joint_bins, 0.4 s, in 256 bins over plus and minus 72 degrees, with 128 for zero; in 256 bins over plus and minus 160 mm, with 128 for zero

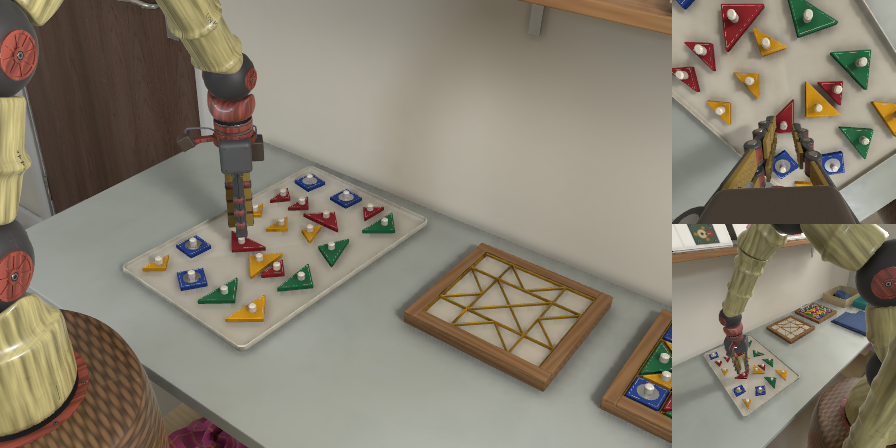R joints -29 20 29 96 0 33 58, 509 263 59, 0 0 -100, -49 -87 0, 23. Torso joints 166. Base. Camera -62 -757 832, 51 66 -56, 80 -61 1

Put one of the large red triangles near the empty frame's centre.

128 129 129 127 128 127 128 45 128 128 128 128
